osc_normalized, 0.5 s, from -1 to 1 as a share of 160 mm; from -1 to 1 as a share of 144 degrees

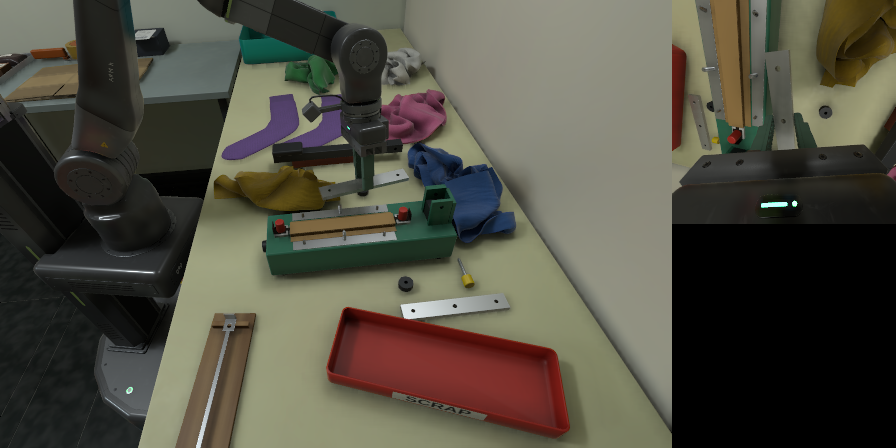R 580 21 101, 6 -16 -99, -39 91 -17, 28. Base. Camera 597 -527 529, -10 70 -71, 99 10 -4

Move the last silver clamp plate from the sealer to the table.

[0.055, 0.084, -0.445, 0.008, 0.004, 0.019, 0.55, 0.000, 0.000, 0.000]
